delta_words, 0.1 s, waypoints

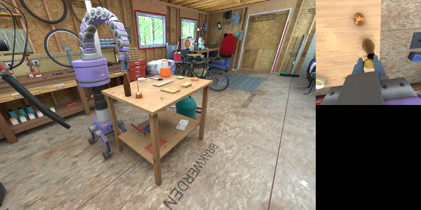R -295 199 1166, -6 100 -6, -59 -9 -80, 30. Base. Camera 1289, -2 42 91, 100 5 0

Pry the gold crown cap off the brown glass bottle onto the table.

R right 5 up 2 away 41 tipaway 1 close 30 B500500500
